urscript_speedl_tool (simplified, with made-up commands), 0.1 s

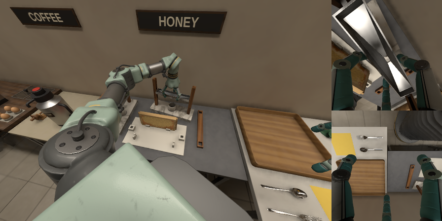R 434 279 103, 0 100 0, -75 0 66, 142, tips 0 -82 147, 71 41 147, -71 41 147. L 47 497 612, 3 100 8, 37 -9 93, 76, tips 0 34 150, 44 -28 146, -44 -28 146. Base. Head 41 47. Camera 676, 0 73 68, 100 0 0

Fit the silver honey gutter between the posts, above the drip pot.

right: speedl(in_tool([0.000, 0.000, 0.000, 0.00, 0.00, 0.00]), a=5)
right: rq_move(0)
right: set_thumb([0.000, 0.000, 0.000])
right: set_index([0.000, 0.000, 0.000])
right: set_middle([0.000, 0.000, 0.000])
left: speedl(in_tool([0.001, -0.012, 0.118, 0.00, 0.00, 0.00]), a=5)
left: rq_move(145)
left: set_thumb([0.000, 0.000, 0.000])
left: set_index([0.000, 0.000, 0.000])
left: set_middle([0.000, 0.000, 0.000])
set_base([0.000, 0.000, 0.00])
set_head([0.00, 0.00])
